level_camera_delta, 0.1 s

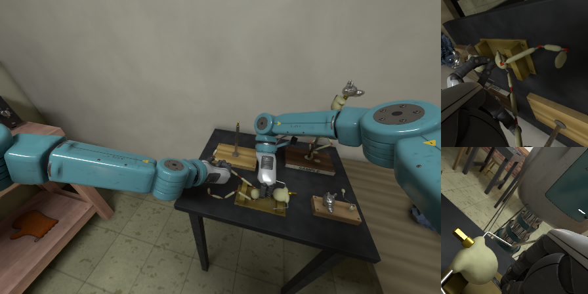R 149 468 326, 4 100 -4, -23 -3 -97, 0, tips 15 46 124, 21 54 126, 4 53 125. L -5 381 388, 8 26 96, -88 -44 19, 10, tips 19 -28 124, 15 -65 125, 7 -43 71. Base. Head -6 40. Camera 1380, 0 64 77, 100 0 0

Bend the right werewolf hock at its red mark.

R501506500500500500500t502504499i499494498m500498500 L505499499503501519490t495490498i502510497m500500497 E501500
